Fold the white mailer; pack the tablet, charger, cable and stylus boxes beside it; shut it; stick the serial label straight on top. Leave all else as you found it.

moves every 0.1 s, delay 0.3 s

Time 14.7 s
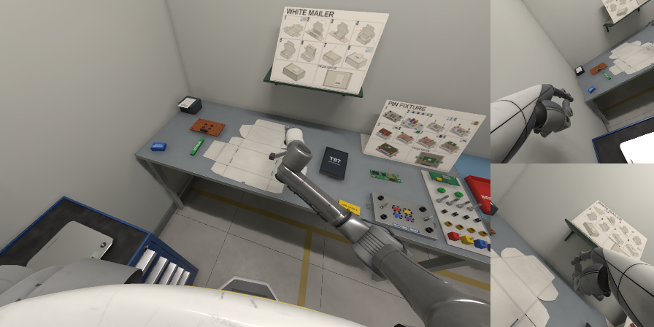C551 R552638394514587547514452586000t527586602i531618631m505544571r490541564e591625278 L323555309500600500483500401000t527414601i531382631m506457570r489459564e350549218 E510550

hold
hold
hold
hold
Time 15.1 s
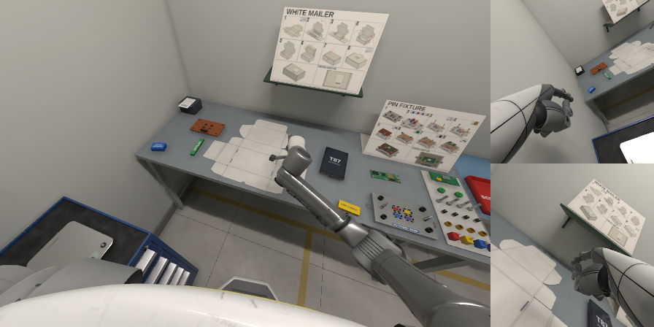C551 R554643390511591541525458587000t527586602i531618631m505544571r490541564e590626276 L323555309500600500483500401000t527414601i531382631m506457570r489459564e350549218 E510550

R501498498
hold
R501499498
hold
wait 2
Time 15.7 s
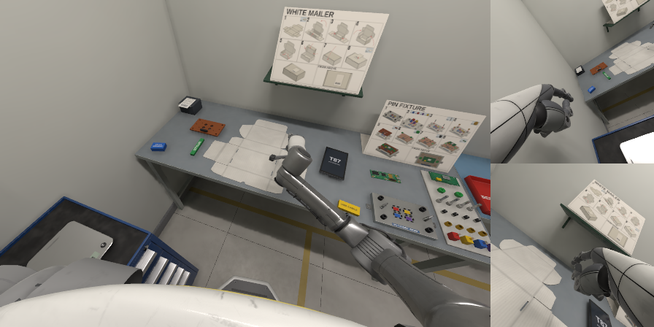C551 R554643390511591541525458587000t527586602i531618631m505544571r490541564e590626276 L323555309500600500483500401000t527414601i531382631m506457570r489459564e350549218 E510550

Le498509509
Le498520514
Le498520516
Le498519518
R502500499499500500500 L503500500e499520518
R519507499490501502500 L516508513500501501500e500517514
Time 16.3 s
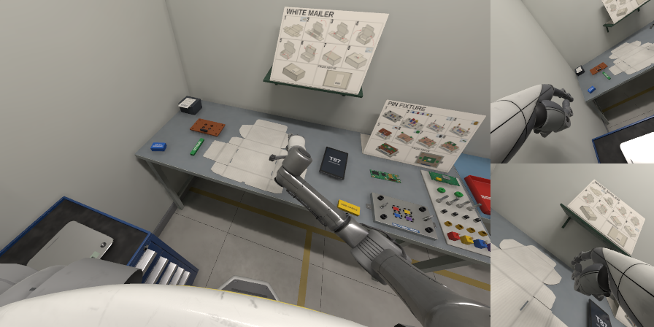C551 R554643390511591541525458587000t527586602i531618631m505544571r490541564e590626276 L323555309500600500483500401000t527414601i531382631m506457570r489459564e349554221 E510550

R539518499478502504500 L533518529500502502500
R545529500473502504500 L543524538501503502500
R540537502474501504500 L545526540501503502500
R521544507483501503500 L544527540501503502500
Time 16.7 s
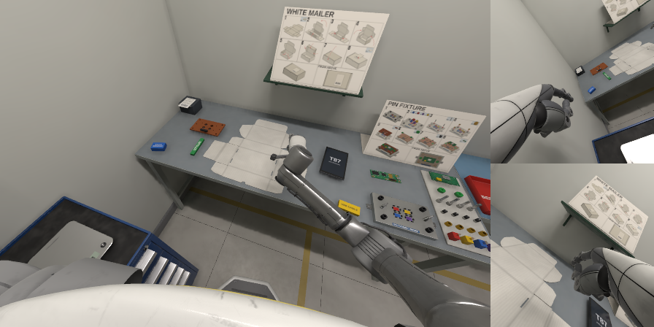C551 R557644390511593535526464590000t527586602i531618631m505544571r490541564e592625277 L326557312500600500482500402000t527414601i531382631m506457570r489459564e349562228 E510550

R500549511493501501500e482497514 L543527540502503502500
R492535508 L542527539502503501500
R496512502501500500500 L543526538502503501500
L544525538503503502500
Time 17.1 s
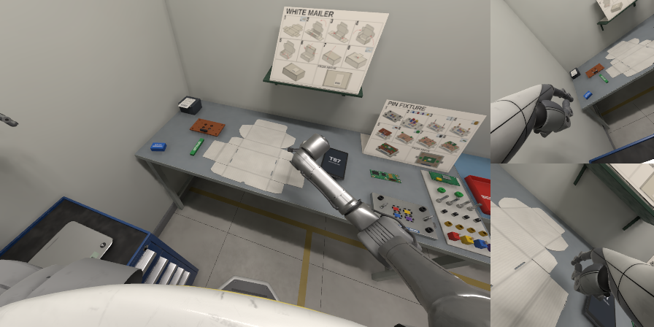C551 R571665391505600499529500596000t527586602i531618631m505544571r490541564e592619285 L346570332495600500478499403000t527414601i531382631m506457570r489459564e348565234 E510550

L545525539503503502500
L545526540502503502500e498482531
L544527540502503502500
L544527540503503501500
